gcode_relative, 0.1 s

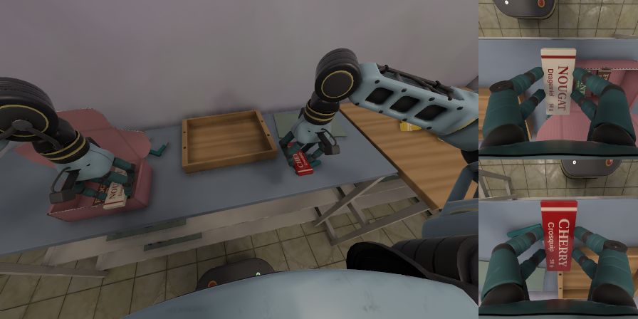R 370 -238 161, 0 0 -100, 0 100 0, 37, tips 18 -25 131, 19 28 131, -19 27 131, -19 -26 131. L 370 241 161, 0 0 -100, 0 100 0, 37, tips 19 26 131, 19 -27 131, -19 -27 131, -19 26 131. Base. Camera 126 -15 512, 60 -13 -79, -21 -98 0

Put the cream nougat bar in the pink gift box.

T1 G91 G1 X0.0 Y-0.3 Z-0.1 A0.0 B0.0 C0.0 S22.0
T2 G91 G1 X0.0 Y-0.3 Z0.1 A0.0 B0.0 C0.0 S22.0
M100 (base) -3.1 30.8 0.0
